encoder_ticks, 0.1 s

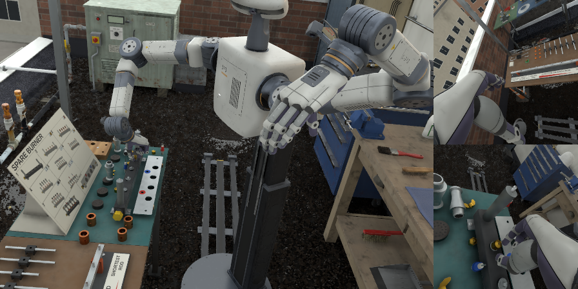R joints 77 48 -121 100 -86 84 30, 350 -314 923, 0 0 -100, -93 -36 0, 9, tips 16 31 124, 15 65 126, 6 44 75, -10 40 66, -22 39 60. L joints 40 125 -14 94 125 -79 -5, 348 534 1495, 0 0 -100, -100 0 0, 96, tips 15 12 123, 21 -106 124, 4 -106 125, -13 -107 122, -28 -104 102. Torso joints 880. Base. Camera 799 984 1832, -47 -72 -52, -87 49 10
2926,2600,673,3182,1065,2998,2391,9,16,31,124,15,65,126,6,44,75,-10,40,66,-22,39,60,2498,3472,1889,3115,3470,1150,1992,96,15,12,123,21,-106,124,4,-106,125,-13,-107,122,-28,-104,102,880,0,0,2048

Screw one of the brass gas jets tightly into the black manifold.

2927,2638,665,3192,1050,2994,2368,7,15,31,124,15,63,125,6,44,75,-10,40,65,-22,39,60,2495,3474,1893,3119,3471,1151,1996,96,15,12,123,21,-106,124,4,-106,125,-13,-107,122,-28,-104,102,880,0,0,2048
